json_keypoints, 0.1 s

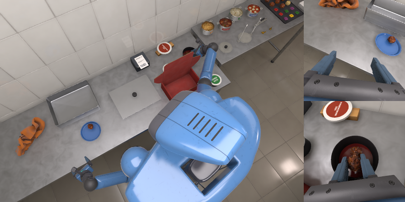R 549 -658 51, 60 23 -77, 36 -93 0, 34. L 364 502 108, 76 8 -64, 11 -99 0, 94. Base. Camera -59 216 1496, 31 -23 -92, -63 -77 -2
{"right": {"points": [477.3, -685.8, 143.0, 539.3, -633.1, 50.8, 558.7, -683.5, 50.9]}, "left": {"points": [272.9, 491.4, 185.0, 370.5, 444.9, 107.9, 357.8, 558.2, 107.7]}, "base": [0.0, 0.0, 0.000]}

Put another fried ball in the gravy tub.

{"right": {"points": [477.4, -685.9, 134.7, 537.5, -628.0, 42.5, 560.8, -688.7, 42.5]}, "left": {"points": [272.9, 491.6, 185.1, 370.6, 445.0, 108.0, 357.8, 558.3, 107.8]}, "base": [0.0, 0.1, 0.000]}
